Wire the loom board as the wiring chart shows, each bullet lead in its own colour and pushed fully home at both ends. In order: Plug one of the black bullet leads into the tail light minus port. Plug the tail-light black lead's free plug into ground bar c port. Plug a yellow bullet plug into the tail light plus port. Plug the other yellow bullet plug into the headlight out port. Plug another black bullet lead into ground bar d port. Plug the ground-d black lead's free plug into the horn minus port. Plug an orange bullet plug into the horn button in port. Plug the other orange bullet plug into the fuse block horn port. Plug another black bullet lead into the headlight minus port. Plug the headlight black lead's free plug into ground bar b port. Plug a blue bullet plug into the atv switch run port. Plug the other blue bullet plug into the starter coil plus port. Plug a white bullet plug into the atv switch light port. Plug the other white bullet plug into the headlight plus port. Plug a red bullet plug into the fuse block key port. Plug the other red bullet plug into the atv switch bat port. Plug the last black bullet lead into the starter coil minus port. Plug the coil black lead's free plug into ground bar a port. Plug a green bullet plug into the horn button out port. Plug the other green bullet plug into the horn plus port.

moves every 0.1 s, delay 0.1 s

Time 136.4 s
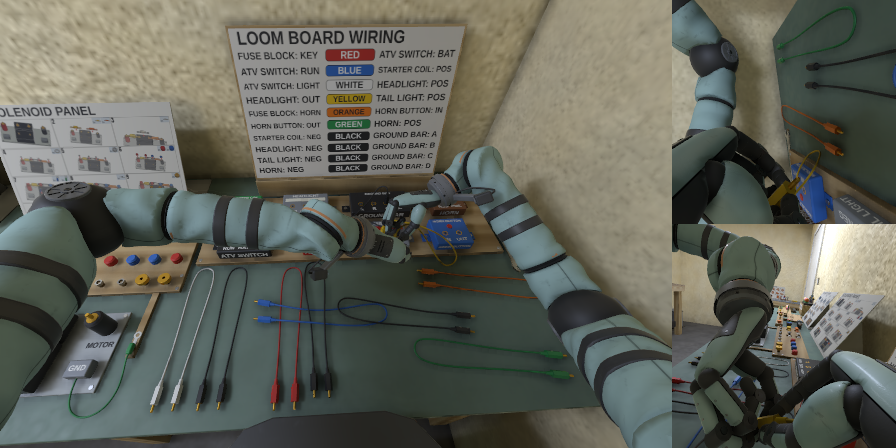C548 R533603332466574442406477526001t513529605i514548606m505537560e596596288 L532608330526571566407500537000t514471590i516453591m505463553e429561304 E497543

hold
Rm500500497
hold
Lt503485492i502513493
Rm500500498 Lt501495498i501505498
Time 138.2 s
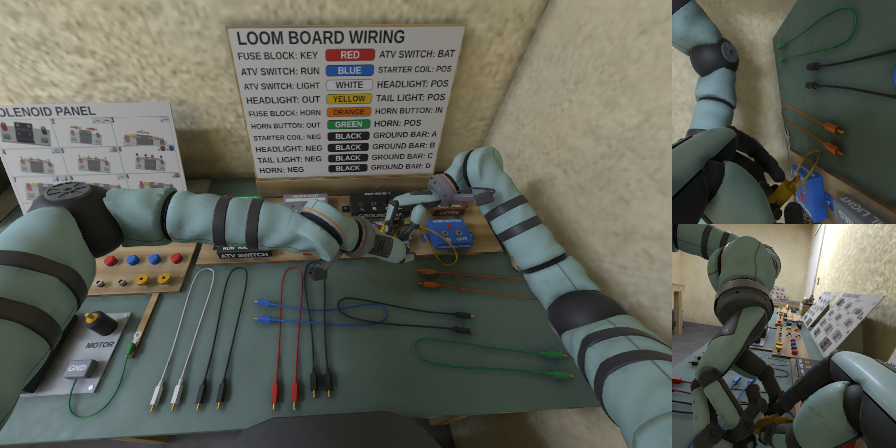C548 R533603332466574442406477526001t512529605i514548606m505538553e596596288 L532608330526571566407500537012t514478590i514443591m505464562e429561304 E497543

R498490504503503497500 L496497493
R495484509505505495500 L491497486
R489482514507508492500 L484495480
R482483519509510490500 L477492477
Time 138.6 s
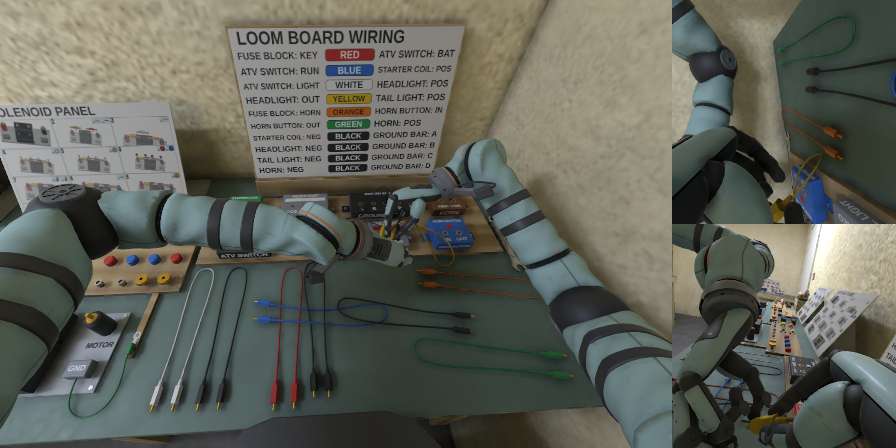C548 R532600334466578447407480529001t512529605i514548606m505537553e596594289 L530607328526571566407500537012t514478590i514443591m505464562e426561303 E497543

R475486522511511489500e482490516 L470490476
R471489525511511489500e476491517 L464488477
R468492528511511489500 L461486480
R465495529511511489500 L463487484
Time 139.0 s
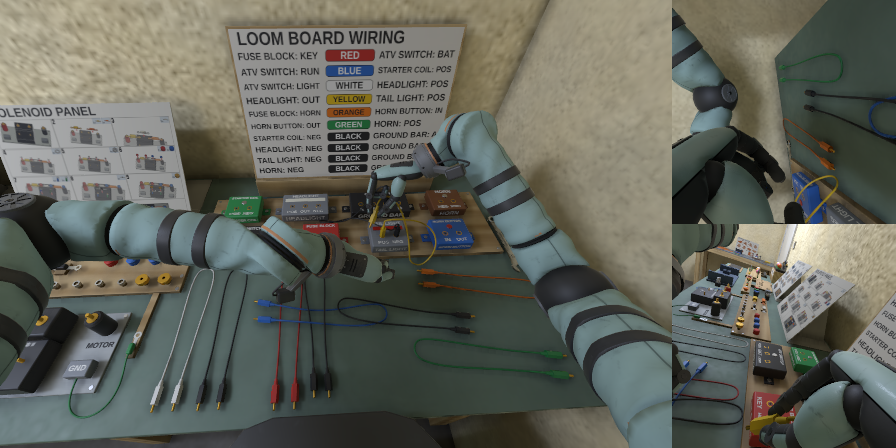C548 R523595345473589464410490541001t512529605i514548606m505537553e589589296 L518604318526570566407500537012t514478590i514443591m505464562e414561299 E497543

R462498529512511489500 L477492491
R461501530512511489500 L492496496
R463505530512511489500
R464509528512512489500
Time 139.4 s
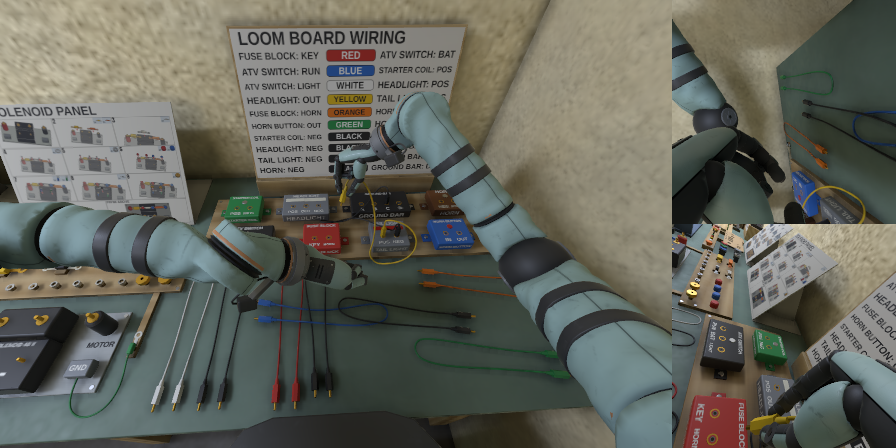C548 R508595359485597482416497554001t512529605i514548606m505537553e576583304 L508600314526571566407500537012t514478590i514443591m505464562e404557294 E497543

R465512525512512489500
R466515523511511489500
R470521520510509490500
R475525517509508492500 L500499499
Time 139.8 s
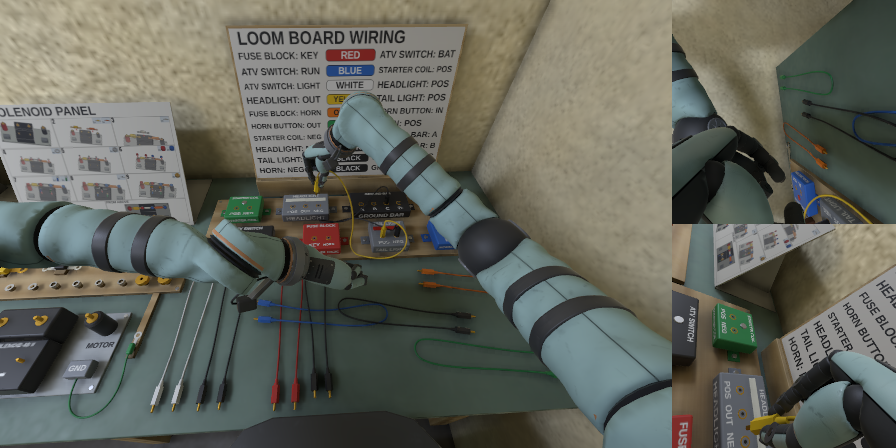C548 R492601372500600499426501568001t512529605i514548606m505537553e559578307 L508600314526571566407500537012t514478590i514443591m505464562e404556293 E497543

R483528512506505496500
R491528506
R497518502
hold
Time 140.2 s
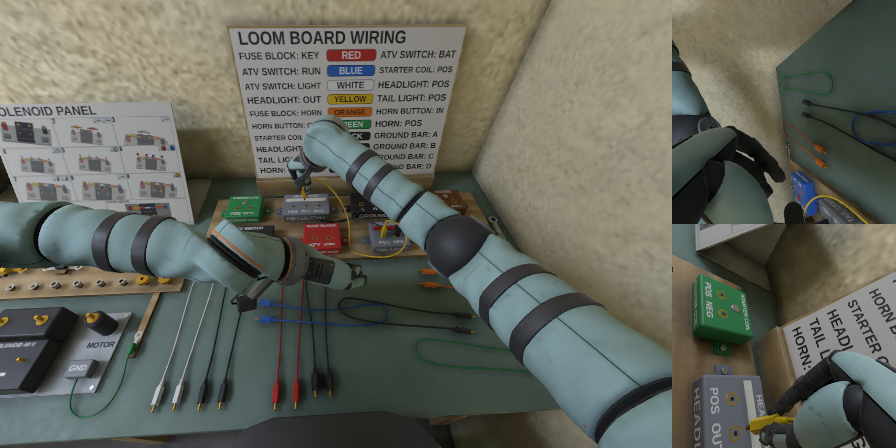C548 R485613378507600507432500573001t512529605i514548606m505537553e549577306 L508600314526571566407500537012t514478590i514443591m505464562e404556293 E497543

hold
hold
hold
hold
hold
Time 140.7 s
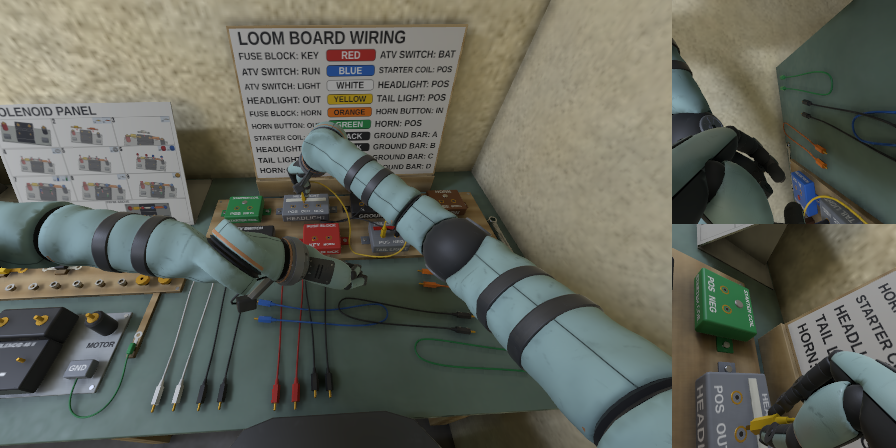C548 R484614378507599507432500573001t512529605i514548606m505537553e548577306 L508600314526571566407500537012t514478590i514443591m505464562e404556293 E497543

R502499498 L502499499
hold
hold
hold
R503503500
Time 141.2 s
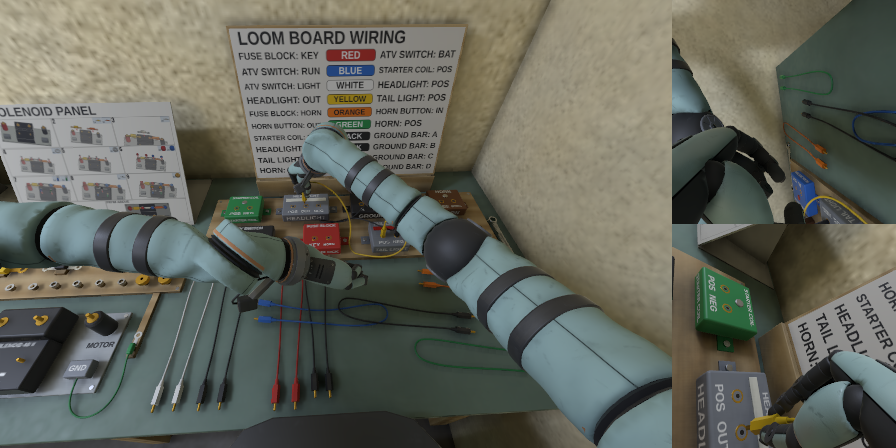C548 R485615378507599507432500573001t512529605i514548606m505537553e548577306 L509600314526571566407500537012t514478590i514443591m505464562e404557294 E497543

R504507501
R503507501
R502504499
R501503498
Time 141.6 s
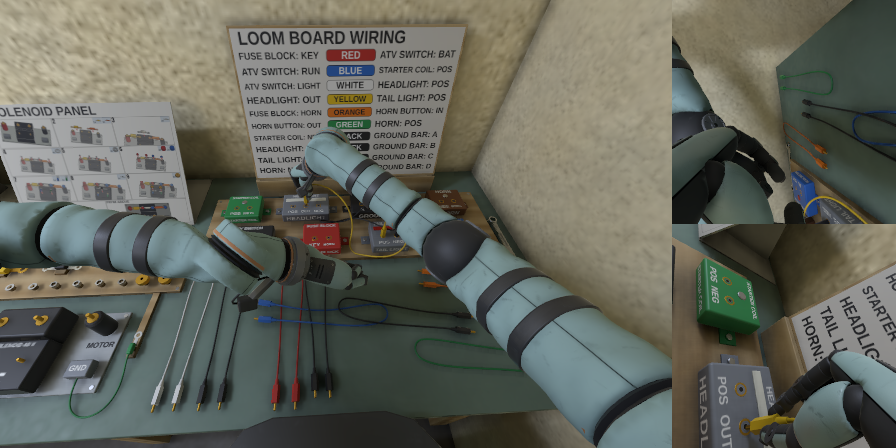C548 R486618379507599507432500573001t512529605i514548606m505537553e548578305 L509600314526571566407500537012t514478590i514443591m505464562e404557294 E497543

R501503499 L501498499
R501503499
R501504498
hold
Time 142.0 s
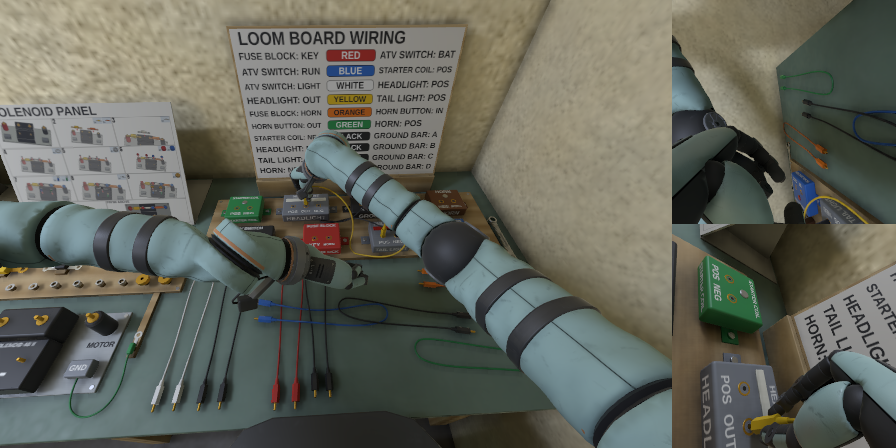C548 R485619379507599507432500573001t511529605i514548606m505537552e548578305 L509600314526571566407500537012t514478590i514443591m505464562e405556294 E497543

hold
hold
R501502499t503518493i502482492
R500502498t504519493i503481492
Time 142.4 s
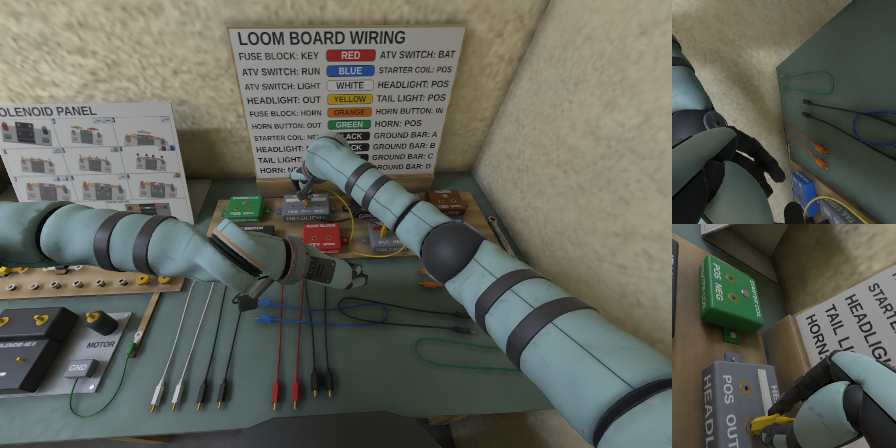C548 R485619379507599507432500573000t511529605i514548606m505537552e548579305 L509600314526571566407500537012t514478590i514443591m505464562e405556294 E497543

R501503498
R501504498t504519493i502481492
R502504498
hold
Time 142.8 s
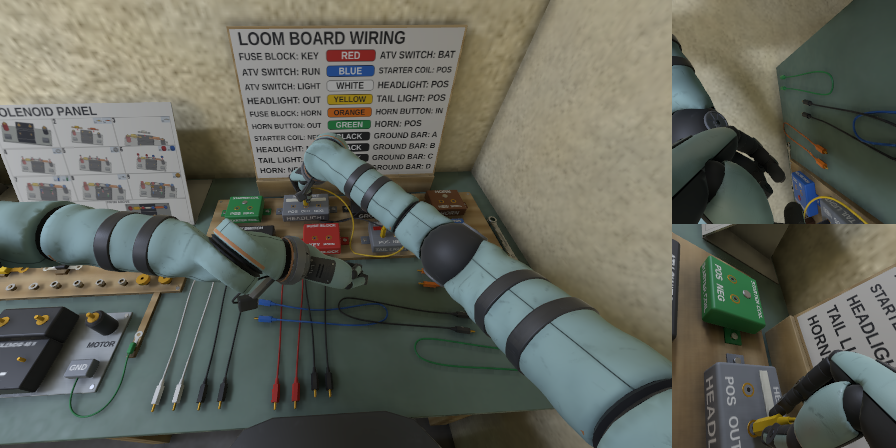C548 R485620379507599507432499573000t510530604i513548606m505537552e547579305 L509600314526571566407500537012t514478590i514443591m505464562e404556294 E497543

hold
hold
R502506499t506527488i506473486
R502508499t507531484i507469482
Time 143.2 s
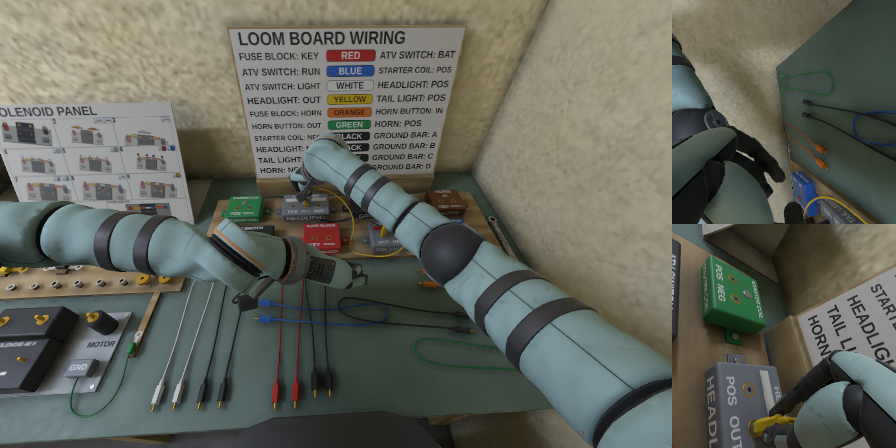C548 R485620379507599507432499573000t509530604i513548606m505537552e547579305 L509600314526571566407500537012t514478590i514443591m505464562e405556294 E497543

R502510499t507532483i507468481
R503513499
R503510499t508531484
R503508499
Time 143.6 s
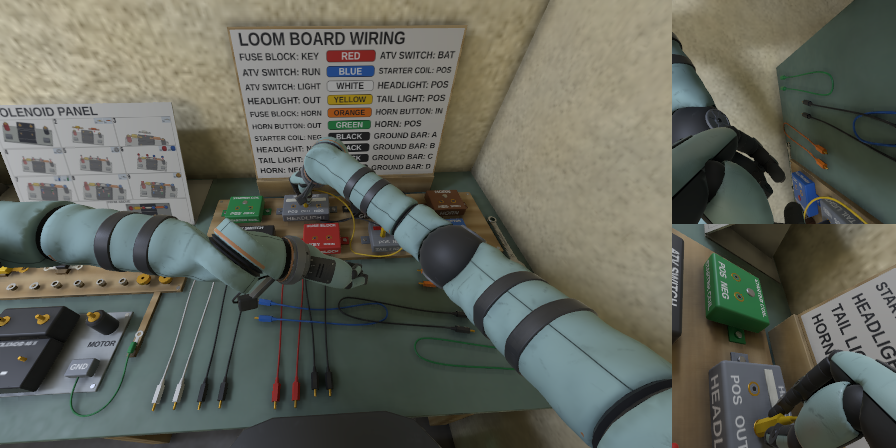C548 R485622379507599508431499573000t508531604i514547606m505537552e547580305 L509600315526571566407500537012t514478590i514443591m505464562e405557295 E497543

R503503500
R502498500
R502496500 L501499500
hold
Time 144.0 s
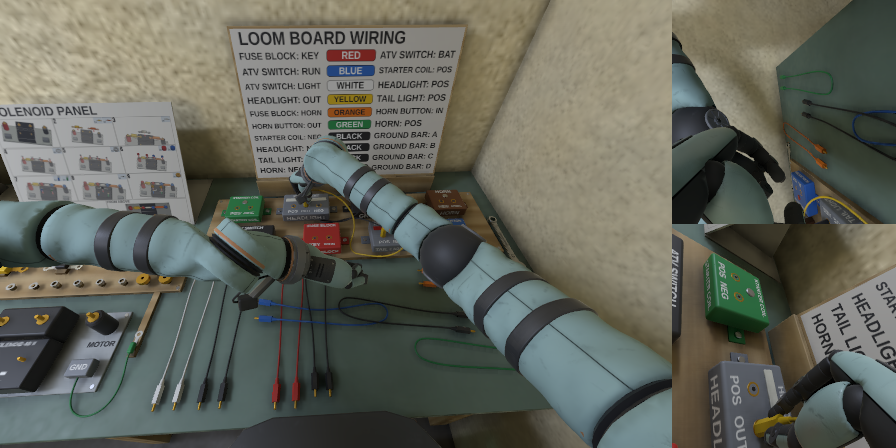C548 R485621379507600507432500573000t508531604i514547606m505538552e547579305 L509600314526571566407500537012t514478590i514443591m505464562e405556294 E497543

R502497499
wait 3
Rt508529486i506472484m500500501
Rt506515494i502486493m500500502
Rt505498500i500503499m500499506
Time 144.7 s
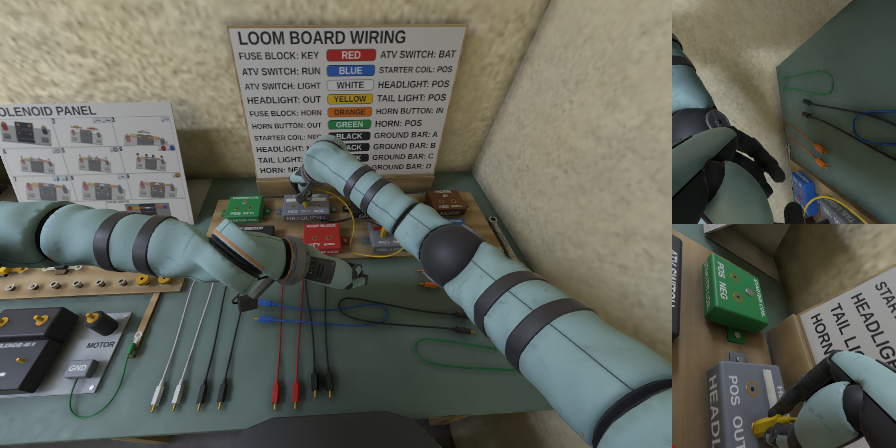C548 R485621379507600507432500573000t508531604i514547606m505538553e547579304 L509600314526571566407500537012t514478590i514443591m505464562e405556294 E497543

Rt504492501i499509500m500499509
Rt504491500i499510500m500499509
Rt503492500i499509500m500500507
Rt501496500i500504500
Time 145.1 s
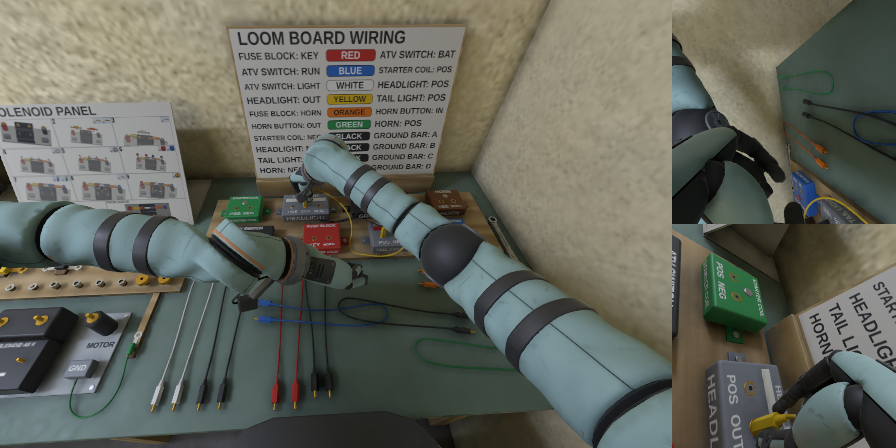C548 R485621379507599507432500573010t512523605i513555605m505536561e547579305 L509600314526571566407500537012t514478590i514443591m505464562e404556294 E497543

Rt500499500i500501500m500501504
Rt499501500i500499500
hold
Rt500501500i500499500
hold
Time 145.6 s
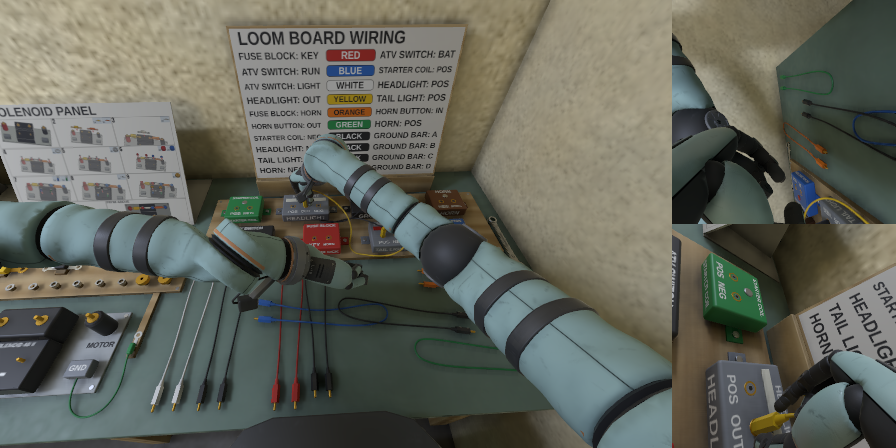C548 R485621379507599507432500573013t513522604i513557605m505536564e547579305 L509600314526571566407500537012t514478590i514443591m505464562e404556294 E497543

R500496499m499501501
R500490499
R501484498m499501500
R501479498m500500499
R501475498
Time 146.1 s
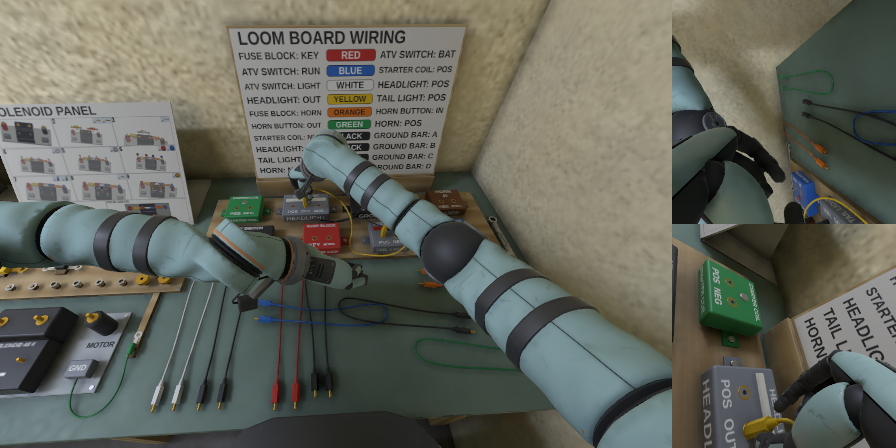C548 R485617379507599507432500573013t513522604i513557605m505537564e548578305 L509600314526571566407500537012t514478590i514443591m505464562e405556294 E497543

R501474498m501499499
R503470494
R506466487m500500499
R509466478e518498504
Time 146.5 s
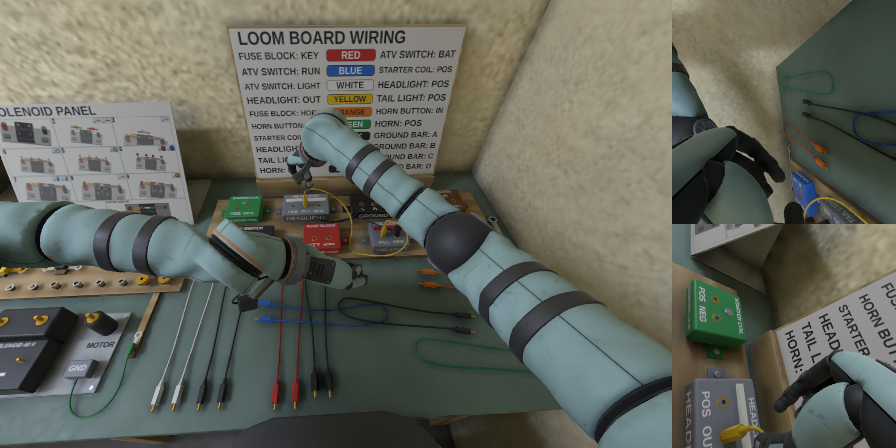C548 R485606378507599507432500573012t513522604i513557605m505537563e549575307 L509600314526571566407500537012t514478590i514443591m505464562e405556294 E497543

R511471470e523502502
R510480473e518503501
R506491486
hold
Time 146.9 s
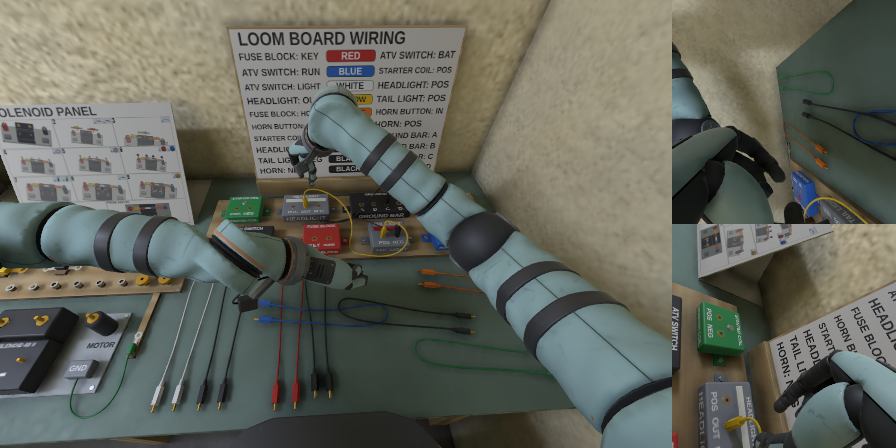C548 R489594368507599508432499573012t513522604i513557605m505537563e558576308 L509600314526571566407500537012t514478590i514443591m505464562e404557294 E497543

hold
R500498499500500499500
hold
hold
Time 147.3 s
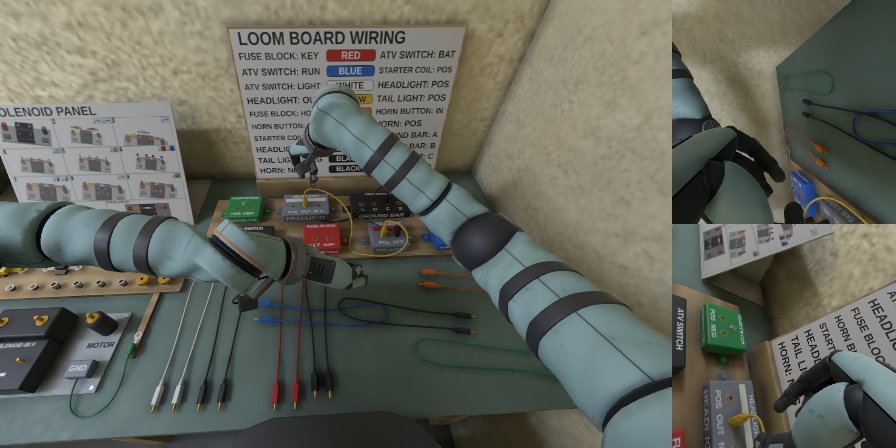C548 R489594367508599507432500573012t513522604i513557605m505537563e558576307 L509600314526571566407500537012t514478590i514443591m505464562e405556294 E497543

B499496500
B495485500
B490471500
B485459499
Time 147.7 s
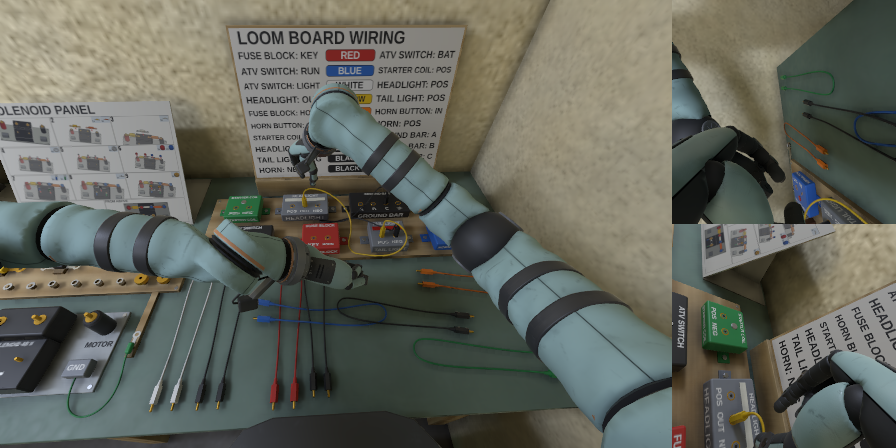C548 R490594367509599507432501573012t513522604i513557605m505537563e561576307 L509600314527571566407501537012t514478590i514443591m505464562e407556293 E497543

B483453499
B484453499
B487461500
B491474500
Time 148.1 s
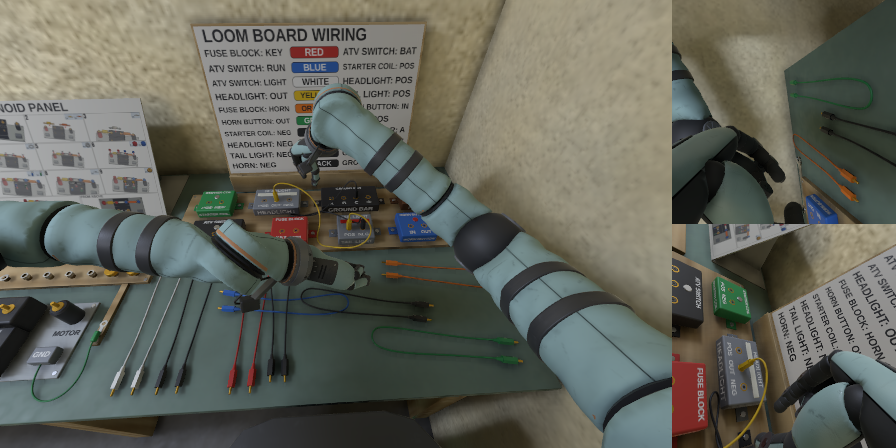C548 R489594367507599507432500573012t513522604i513557605m505537563e557576308 L509600314526571566407500537012t514478590i514443591m505464562e403557295 E497543

B496489500
hold
hold
hold
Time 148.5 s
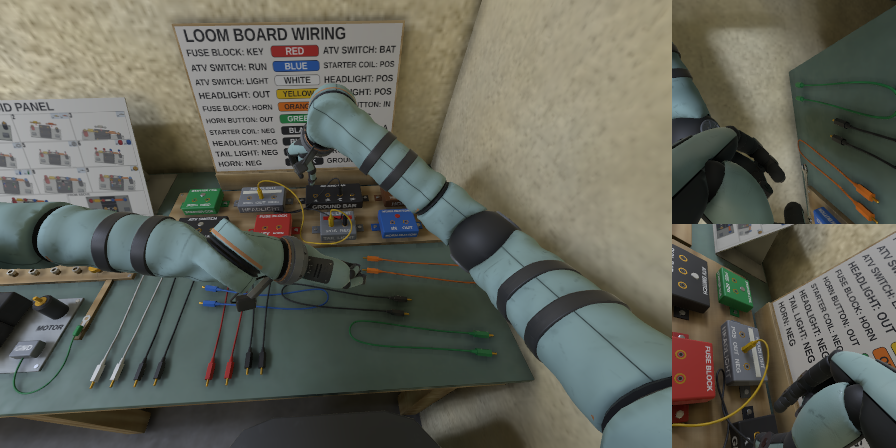C548 R488594367508599507432500573012t513522604i513557605m505537563e556576308 L508600315526571566407500537012t514478590i514443591m505464562e403556294 E497543

hold
hold
hold
hold
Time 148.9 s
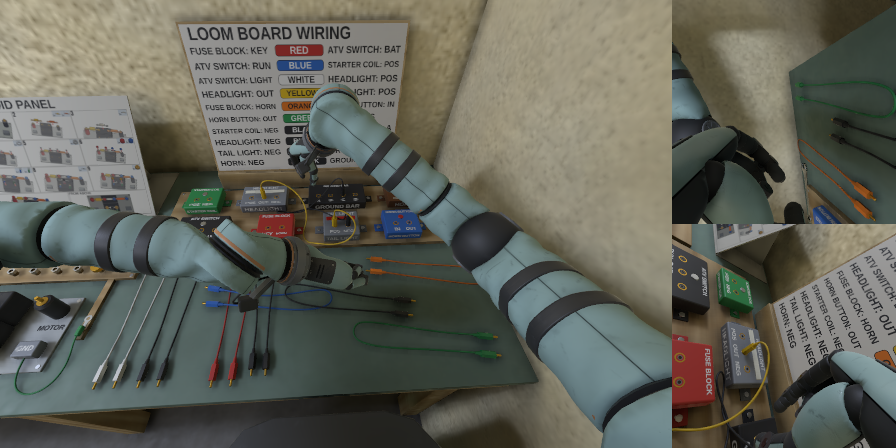C548 R489594367508599507432500573012t513522604i513557605m505537563e558576308 L509600314526571566407500537012t514478590i514443591m505464562e404557294 E497543

hold
R499499499
hold
R500494498501499500500e502493503
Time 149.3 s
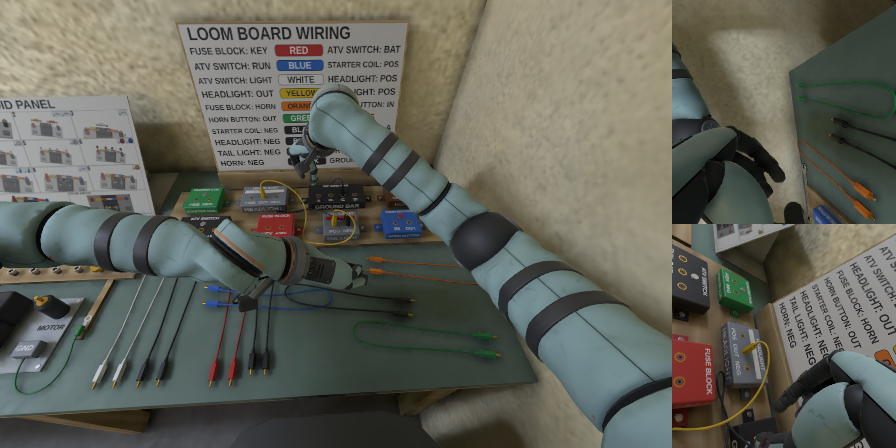C548 R489594367508599507432500573012t513522604i513557605m505537563e559576308 L509600314526571566407500537012t514478590i514443591m505464562e405557294 E497543

R497485498501498500500e507477508
R497478498e512461511
R501476500e515453510
R505481501499501501500e514459506
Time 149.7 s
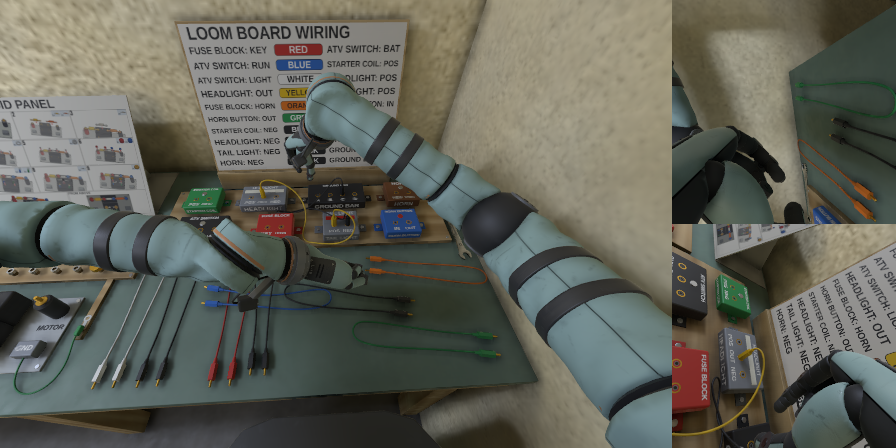C548 R488589367508599508430500572012t513522604i513557605m505537563e561566311 L509600314526571566407500537012t514478590i514443591m505464562e404556294 E497543

R506488501499502501500e507476503
R504494499e502492501
hold
hold
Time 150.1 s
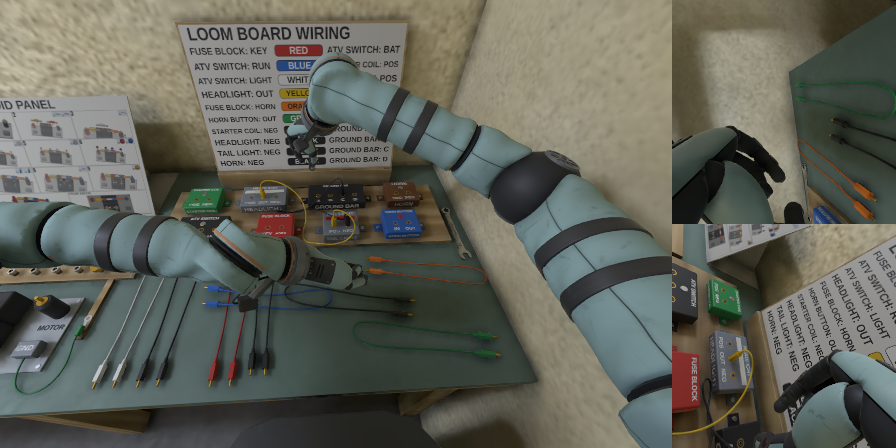C548 R489584368508599508432500573012t513522604i513557605m505537563e566555312 L509600314526571566407500537012t514478590i514443591m505464562e404557294 E497543

L500494499497493498500t500499500i500501500
L499490500494486496500t500498500i500502500
L498489501493484496500t501493498i501507498m500500498
L496489501493484496500t500498499i500502499m500500501
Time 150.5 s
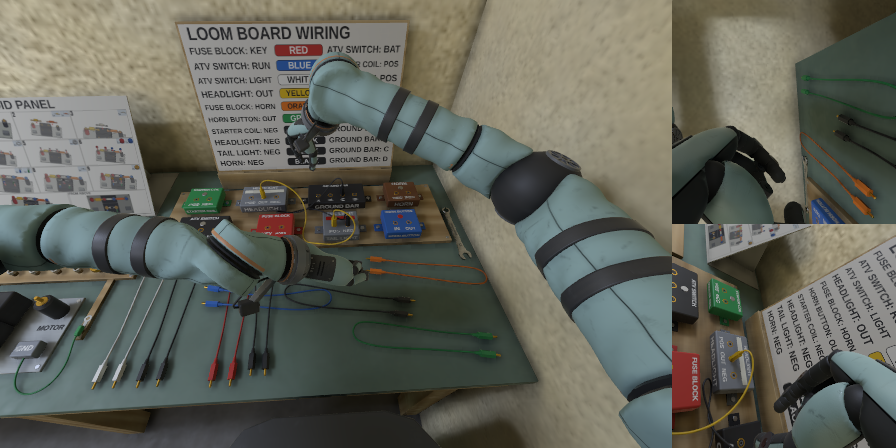C548 R490584367508599507432500573012t513522604i513557605m505537563e566555312 L508599314522573565404505527011t514477590i514444591m505464562e405558293 E497543

L494489502493484496500t500501501i500499501m500500501
L492490504493484496500
L491490504493484496500
L489490504493484496500t500501500
